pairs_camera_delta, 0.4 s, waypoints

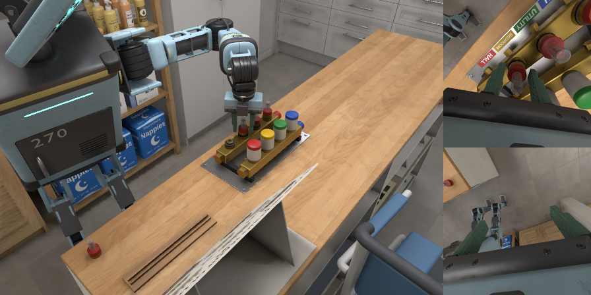R -634 92 566, 3 76 65, -80 41 -43, 110. L 69 -62 1096, 3 76 65, 99 6 -12, 40. Base. Camera 763, -3 -76 -65

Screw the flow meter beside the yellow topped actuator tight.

R: position x=+0 y=+0 z=+0 rotation rx=+0.1 ry=+0.0 rz=+0.0 | L: position x=+0 y=+0 z=+0 grip=-40 | base forward=+0 left=+0 turn_left=+0.0
